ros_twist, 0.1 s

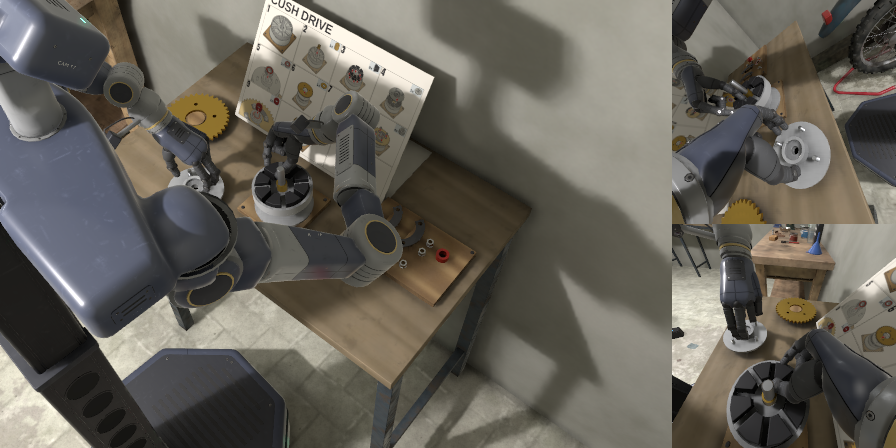R 419 57 91, -53 5 -85, 11 99 -2, 13, tips 15 28 124, 15 66 125, 7 45 63, -10 43 56, -22 42 51. L 291 172 63, 0 0 -100, -38 93 0, 60, tips 15 -10 125, 24 -86 125, 6 -85 125, -10 -40 66, -21 -39 60. Base. Camera -115 -685 1226, 39 40 -83, 72 -69 0

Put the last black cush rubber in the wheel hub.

right_twist: {linear: {x: 0.000, y: 0.000, z: 0.000}, angular: {x: 0.00, y: 0.00, z: 0.00}}
right_gripper: {position: 0.000}
right_thumb: {thumb_x: 0.000, thumb_y: 0.000, thumb_z: 0.000}
right_index: {index_x: 0.000, index_y: 0.000, index_z: 0.000}
right_middle: {middle_x: 0.000, middle_y: 0.000, middle_z: 0.000}
right_ring: {ring_x: 0.000, ring_y: 0.000, ring_z: 0.000}
right_little: {little_x: 0.000, little_y: 0.000, little_z: 0.000}
left_twist: {linear: {x: 0.006, y: 0.005, z: -0.010}, angular: {x: 0.00, y: 0.00, z: 0.00}}
left_gripper: {position: 0.056}
left_thumb: {thumb_x: 0.000, thumb_y: 0.045, thumb_z: 0.000}
left_index: {index_x: 0.000, index_y: 0.010, index_z: -0.001}
left_middle: {middle_x: 0.000, middle_y: 0.000, middle_z: 0.000}
left_ring: {ring_x: -0.009, ring_y: -0.002, ring_z: 0.007}
left_little: {little_x: 0.000, little_y: 0.000, little_z: 0.000}
cmd_vel: {linear: {x: 0.000, y: 0.000}, angular: {z: 0.00}}
